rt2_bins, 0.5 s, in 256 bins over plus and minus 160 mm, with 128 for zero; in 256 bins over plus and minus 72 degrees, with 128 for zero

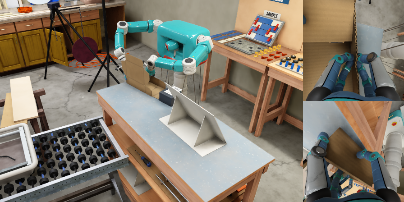R 481 -93 44, -10 61 -79, -99 -12 3, 126, tips 0 -73 123, 18 0 123, 0 98 107, -43 0 125. L 394 12 44, -19 -45 -87, -62 -63 46, 4, tips 0 10 122, 6 0 123, 0 -7 122, -9 0 122. Base. Camera 1669 1507 1067, -55 -63 -54, -75 66 0

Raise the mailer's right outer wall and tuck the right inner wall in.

0 123 125 138 89 152 98 0 128 131 129 128 128 128 128 128 128 128 128 128 128 128 128 128 128 128 255 128 128 128 128 129 128 128 128 128 128 129 128 128 128 128
